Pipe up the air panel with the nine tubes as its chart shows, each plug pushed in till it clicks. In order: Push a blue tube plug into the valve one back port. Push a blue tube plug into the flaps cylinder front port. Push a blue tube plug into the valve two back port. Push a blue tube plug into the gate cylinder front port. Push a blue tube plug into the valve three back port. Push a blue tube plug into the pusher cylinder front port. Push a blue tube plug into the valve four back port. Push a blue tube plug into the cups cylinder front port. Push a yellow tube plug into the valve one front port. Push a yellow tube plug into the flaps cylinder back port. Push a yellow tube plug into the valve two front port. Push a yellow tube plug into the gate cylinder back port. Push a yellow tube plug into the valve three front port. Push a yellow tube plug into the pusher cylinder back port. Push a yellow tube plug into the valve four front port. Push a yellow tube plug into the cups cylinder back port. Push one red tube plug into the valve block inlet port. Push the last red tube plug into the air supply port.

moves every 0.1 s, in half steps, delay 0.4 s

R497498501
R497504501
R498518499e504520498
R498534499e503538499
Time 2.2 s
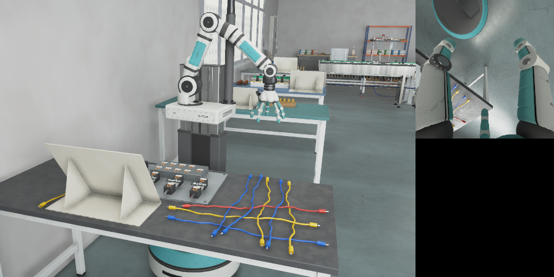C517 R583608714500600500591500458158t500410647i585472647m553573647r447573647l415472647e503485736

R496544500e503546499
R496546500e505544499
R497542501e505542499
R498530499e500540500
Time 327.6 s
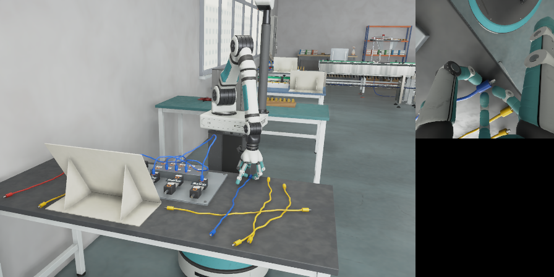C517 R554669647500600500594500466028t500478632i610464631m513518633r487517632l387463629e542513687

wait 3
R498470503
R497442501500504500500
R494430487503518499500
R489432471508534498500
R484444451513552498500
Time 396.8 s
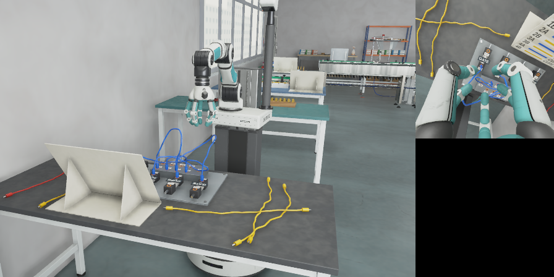C517 R499587596498599489432506573053t500465647i533490646m520528646r480528647l467490646e526523702

B507566499
B506563499
B506559499
B505553499
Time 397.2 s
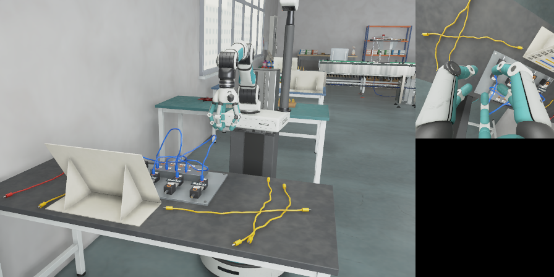C517 R523587581498599489432506573053t500465647i533490646m520528646r480528647l467490646e550523686

B505546499
B504538499
B503530499
B502520499
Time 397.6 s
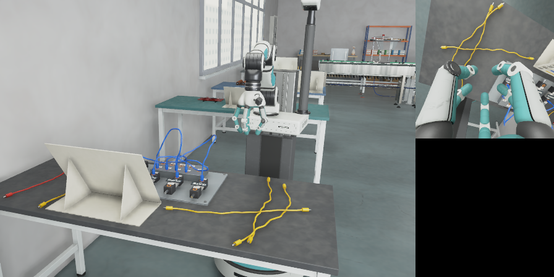C517 R546587567497599489432506573053t500465647i533490646m520528646r480528647l467490646e572522673

B501510500
R498498503500500500500
hold
R501498503
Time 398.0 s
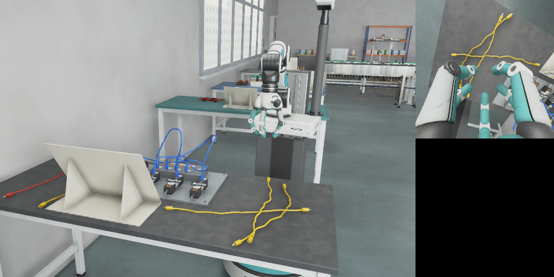C517 R556587560497599490432506574053t500465647i533490646m520528646r480528647l467490646e582522667

hold
hold
hold
hold
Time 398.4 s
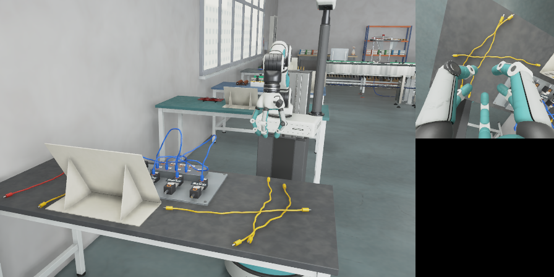C517 R557587560497599490432506574053t500465647i533490646m520528646r480528647l467490646e584523665

R503506515503476502500t500502500i498500500m499498500r501498500l501500500
R507516527508450502500t500506500i495501500m497495500r504495500l505501500
R511524537512428503500t500509500i492502500m495493500r505492500l508502500
R512530544515410502500t500511500i490503500m494491500r507491500l510503500
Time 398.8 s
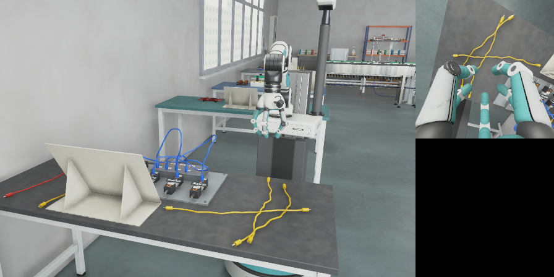C517 R557587560497599490432506573053t500465647i533490646m520528646r480528647l467490646e585523665

R514534548514402499500t500511500i489504500m493491500r507490500l511504500
R516534549514400496500t500511500i488504500m493490500r507490500l511504500
R515534550515398495500t500508500i488504500m493490500r504495499l511504500
R515536550514398492500t500506500i495502500m497495500r504495499l505502500
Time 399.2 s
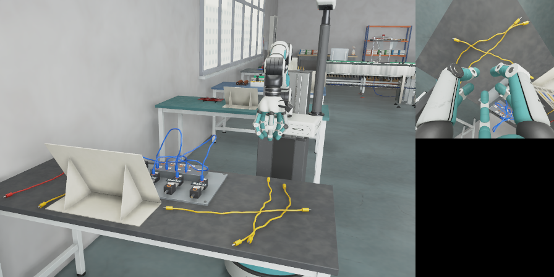C517 R560593567499600497405500530037t500474647i526491647m516522647r484521647l473491647e586520667

R513536549514400487500t500504499i495502499m497496499r503496499l506502499
R515540550515400486500t500503498i495501497m497496497r503496498l504501498
R518560557517404482500t500506497i490503495m494492495r506492495l509503495
R519580562519414479500t500499500i500499500m499500500r499500500l500499500
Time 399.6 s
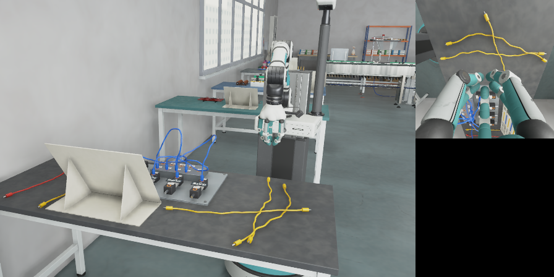C517 R563601577501600508411504455014t500485647i514495647m509512647r491513647l485495647e587517670

R518594561521436480500t500501500i497501499m498498499r502498499l503501499
R516596556518462485500
R513582545512482491500t500502499m498497498
R510558531t500502499
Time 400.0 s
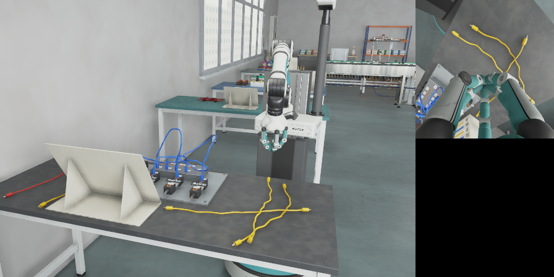C517 R567614590504597522464522409006t500489645i511496646m506509646r493509645l489496645e587518669

R504530516r502497498
R500508507
hold
hold
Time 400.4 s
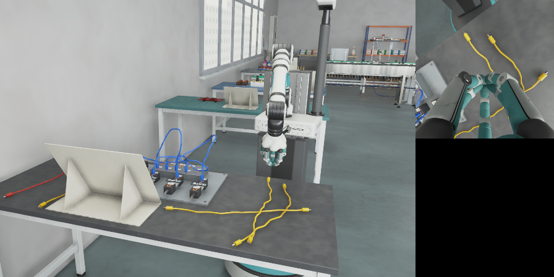C517 R570631599506594532483533407007t500488646i511496646m507509646r493509646l489496646e587521666

hold
hold
R499496502
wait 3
R501528510
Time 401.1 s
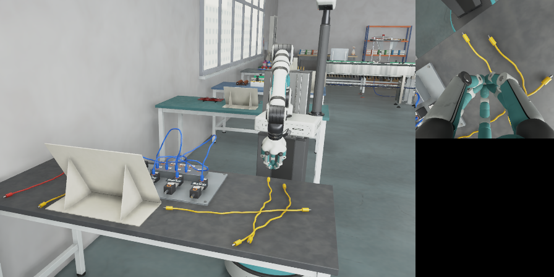C517 R571634600506595532483533407007t500488646i511496646m507509646r493509645l489496646e587522665

R501562519
R502582524
R503588527
R502582524
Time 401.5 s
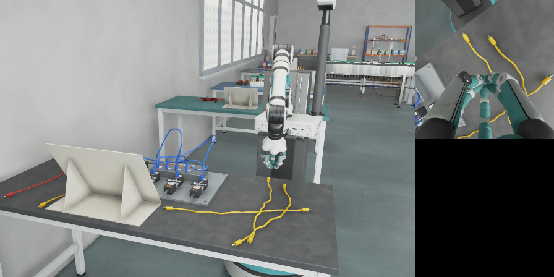C517 R571636600506595532483533407007t500488646i511496646m507509646r493509645l489496646e586522665

R501572522
R501558514
R502544513
R502524532497502501500
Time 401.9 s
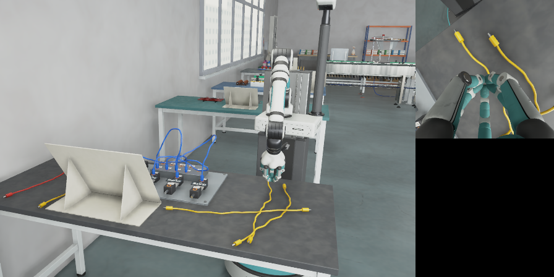C517 R571655605506594532483533407007t500488646i511496646m507509646r493509645l489496646e585528660

R505506559498506499500
R508500581500508500500t500505498i493503496m496495497r505495497l507502496
R509500588500510500500t500507497i491504495m495493496r506493495l509503495
R509500588500510500500r506493495
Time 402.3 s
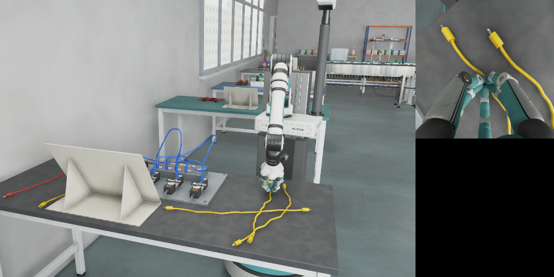C517 R572665609506595532482532407006t500488646i511496646m506508645r493509645l489496646e584531658

R510500587500510500500t500498501i502500501m502503502r499502501l499500501
R509500579503510499500t500498501m503503503r499502502
R507500567503508499500m504504503r499502502l499500501
R503500539m504503503
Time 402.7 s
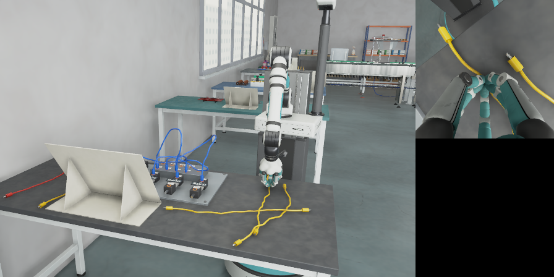C517 R574665627508595531476532408003t500490646i510497646m505507644r494508645l490496645e584523665

R502502517r501500500
Rm504503503r501499499
R500502504m504504503
hold
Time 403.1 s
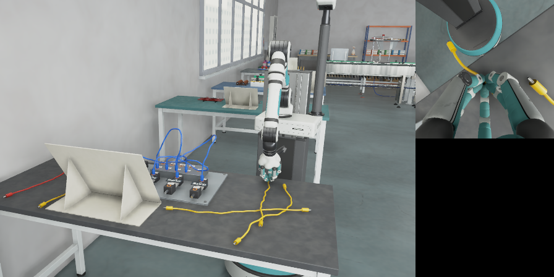C517 R576665639510595530471532410008t500487647i512496647m506509645r492511648l488496647e584518670

Rm504504504
Rm505504504
R501502510m505505504
R503502515
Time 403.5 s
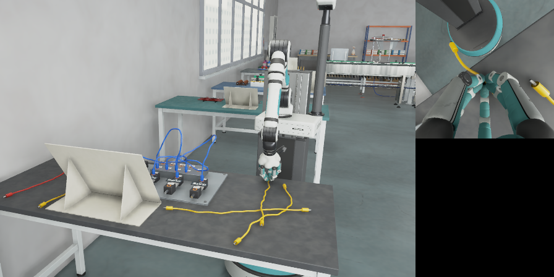C517 R576665640510595531471532410008t500487647i512496647m506509646r492511647l488496647e584518670

R504504514
Rm506505504
Rm506506504
hold
Rt500499500m507507504r500500499l499500500
R499500506t500496500i503499500m510510504r498503500l496499500
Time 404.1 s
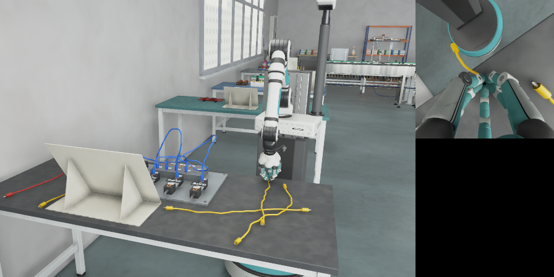C517 R576664641510595530471532410009t500487647i513496647m506509646r492511647l488496647e584517671

R499494506t500493500i507498500m513514504r496506500l493498500
R500488504t500490500i510497500m512515502r495508500l491497500
R501482503t500489500i511496500m507511499r494509500l489496500
R501474510499500502500t500491500i509497500m502505498r495508500l491497500
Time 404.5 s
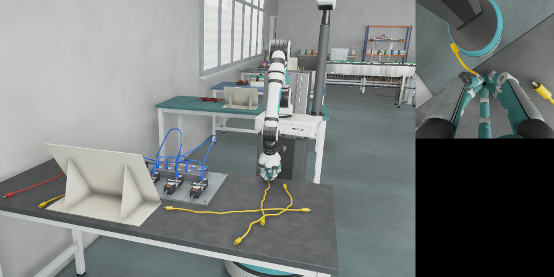C517 R576664641510595530471532410009t500487647i513496647m506509646r492511647l487496647e584517671

R502466520499500506500i506498500m499500498
R509474544495498516500r498503500
R514490571494496526500
R517502582495494529500m499499500
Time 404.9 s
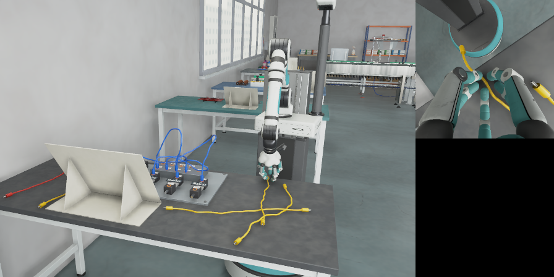C517 R576662642510595531471532410034t500477647i521493647m518523649r487518647l479493647e585516673

R516510579493494528500
R512522563495496520500
R509534544498500511500
R505528526500500504500
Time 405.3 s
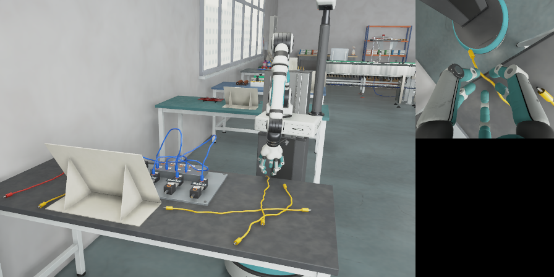C517 R578658653495596528468525408041t500472647i527491647m518524647r484523647l473491647e592507683

hold
hold
hold
R492520502494506499500
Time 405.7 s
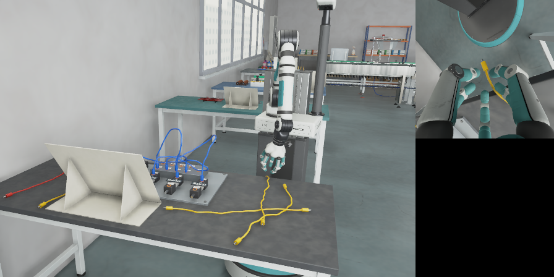C517 R581664665482595525468518407041t500472647i527491647m517523647r483523647l473491647e596508681

R486540504488510497500
R486544508489508498500
R490540513494504499500
R495538516
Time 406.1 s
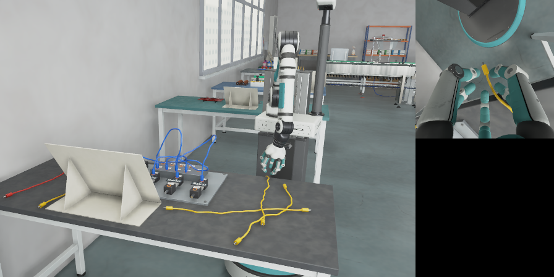C517 R581665665482595524467517407041t500472647i527491647m517523647r483523647l473491647e595508680

R497534517
R497520512
hold
hold
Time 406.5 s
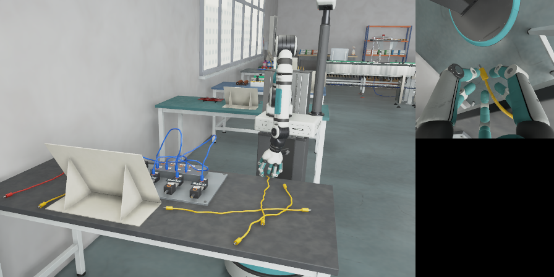C517 R578675667484597519463512408041t500472647i527491647m517523647r483523647l473491647e591515672

hold
Rt500502500i498501500m498498500r501498500l502501500
Rt500505500i495502500m496495500r503496500l505502500
R497498501t500505500r503496500
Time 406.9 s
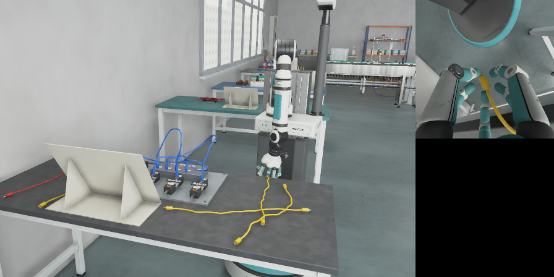C517 R578678669484597519463512408041t500472647i527491647m517523647r483523647l473491647e590517670

Rt500505500i495502500m496495500r503496500l505501500
Rt500505500i495501500m496495500r503495500l505501500
Rt500505500i495501500m496495500r503496500l505501500
Rt500505500i495501500m496495500r503495500l505502500
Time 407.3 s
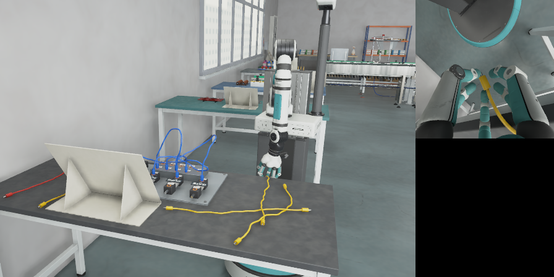C517 R578678668484597519463512408033t500476647i523493647m514520647r485520647l477493647e590517670

Rt500506500i495502500m496494499r503495500l505502500
Rt500506500i495502500m499498499r504495500l505502500
Rt500500499i495502500r501499499l506502500
Rt500499499i494502500l504501500
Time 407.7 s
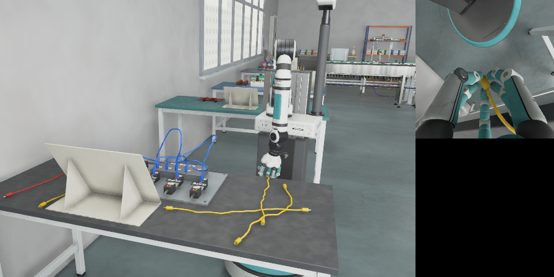C517 R578678668484597519463512408021t500481647i518494647m510515648r489516647l482494647e590517670

Ri494502499l501500499
Rt500505498i493502496m495494496r505493496l508503495
Rt500515492i481506486m487483487r514482487l521507486
Rt500523486i471509476m481474477r520473477l532510476
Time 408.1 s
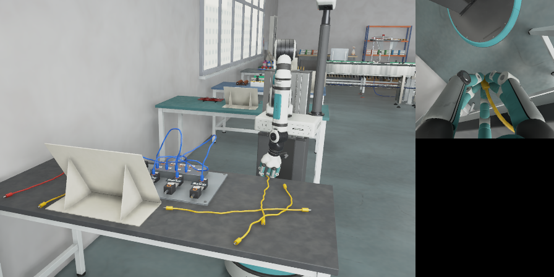C517 R578678668484597519463512408018t500484647i513496647m510513647r490514648l486496648e590517670

Rt500517490i475508480m484479482r517478482l528509480
Rt500514491i477508482m485482485r515480484l526508482
hold
hold
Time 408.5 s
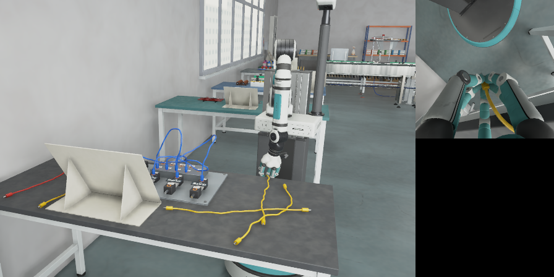C517 R578678668484597519463512408012t500487645i511496646m509511646r491512646l487496647e590517670

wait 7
Rm484483485l526507481
hold
hold
R497466489
R494428475
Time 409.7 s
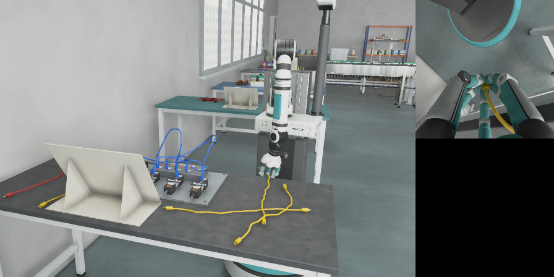C517 R578678668484597519463512408011t500488645i511496646m509510645r491512646l488496647e590517670

R492396470t500515490i476509481m483482483r516479482l528508479
R493380473t500517489i473510478m481480481r518477479l530509476
R495376476498498496500t500519487i470511475m480477478r520474476l533510473
R494382478494494494500t500520486i469511473m479476476r520473474l534510471
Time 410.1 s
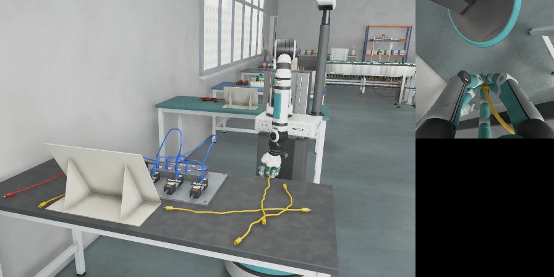C517 R577673666484597519463512408011t500488645i511496646m509510645r491511646l488496647e591511677

R491390467493492492500
R490394450492490490500
R486396429492488490500
R481398417492488490500
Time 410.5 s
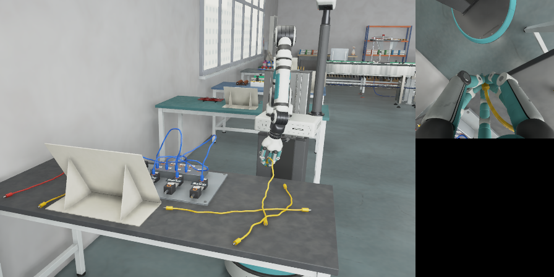C517 R576648660486598517464511407010t500488645i511496646m509510645r491511646l488496646e596497703

R480398414490490489500
R481396413490490489500
R481396413493492492500
R480396414494494494500
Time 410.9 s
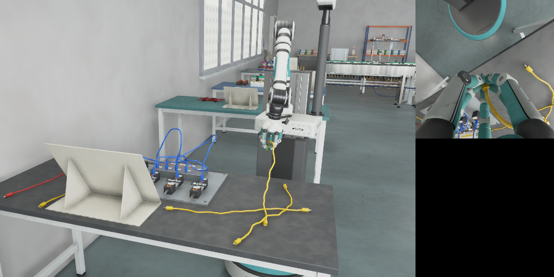C517 R575627650491599510471507404010t500488645i511496646m509510645r491511646l488496646e598494714

R482396415493494496500
R482396415495496497500
R482396415
R482396415497500501500
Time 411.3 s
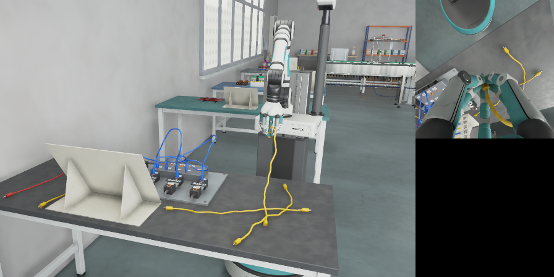C517 R570602628498600503479502402010t500488645i511496646m509510645r491511646l488496646e597495713

R483396418489500503500
R483396418479500504500t501520486i469511474m479477477r521474474l535510470
R484394421473500507500
R484394424470500508500
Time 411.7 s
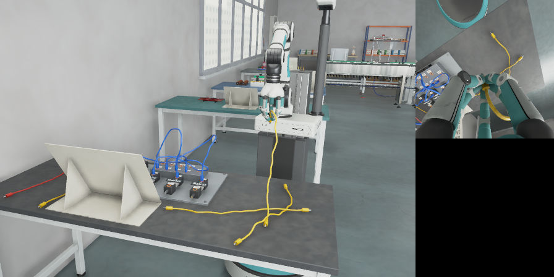C517 R567579608500600500482500402010t500488645i511496646m509510645r491511646l488496646e594497703

R489390443470496508500
R496396475473492507500
R510430547486486504500
R522472617501482503500
